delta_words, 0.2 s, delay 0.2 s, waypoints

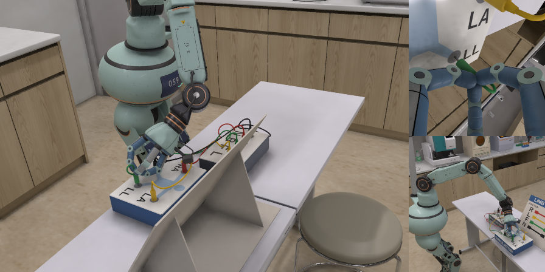R -218 586 866, -67 60 -44, -50 -80 -33, 2, tips 0 -9 129, 8 2 133, -9 1 133. Base. Camera 1417, -3 49 87, 100 6 0

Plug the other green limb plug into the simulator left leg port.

R down 4 tipaway 1 close 2t500501500i489496492m511497493 B500500500
